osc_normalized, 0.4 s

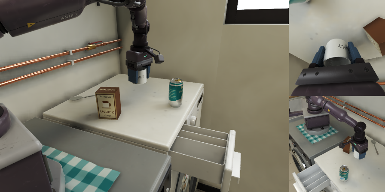R 514 141 110, 0 9 -100, -100 -8 0, 59. Camera 15 -365 338, 66 64 -40, 68 -73 -3

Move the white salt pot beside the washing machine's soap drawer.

[-0.151, -0.394, 0.293, 0.000, 0.000, 0.000, -0.05]
